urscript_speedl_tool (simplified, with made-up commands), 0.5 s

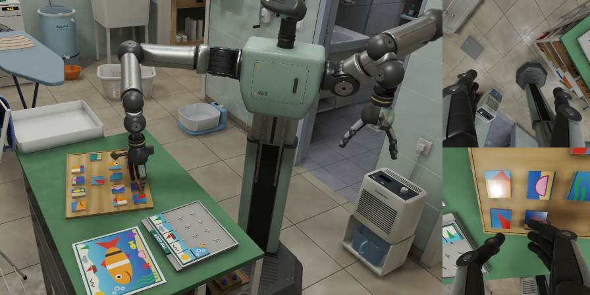R -235 929 1300, 7 100 -4, -38 6 92, 39, tips 0 -29 145, 23 27 146, 0 28 146, -23 27 147. L 492 621 1107, 0 100 0, -98 0 20, 126, tips 0 76 145, 23 -74 147, 0 -74 147, -23 -74 147. Base. Camera 1003, 4 51 86, 100 -7 0

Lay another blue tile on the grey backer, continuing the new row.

right: speedl(in_tool([0.078, 0.274, -0.010, 0.07, 0.07, 0.14]), a=5)
right: rq_move(176)
right: set_thumb([0.000, 0.000, 0.000])
right: set_index([0.000, 0.000, 0.000])
right: set_middle([0.000, 0.000, 0.000])
right: set_ring([0.000, 0.000, 0.000])
left: speedl(in_tool([0.000, 0.001, 0.000, 0.00, 0.00, 0.00]), a=5)
left: rq_move(0)
left: set_thumb([0.000, 0.000, 0.000])
left: set_index([0.000, 0.000, 0.000])
left: set_middle([0.000, 0.000, 0.000])
left: set_ring([0.000, 0.000, 0.000])
set_base([0.000, 0.000, 0.000])
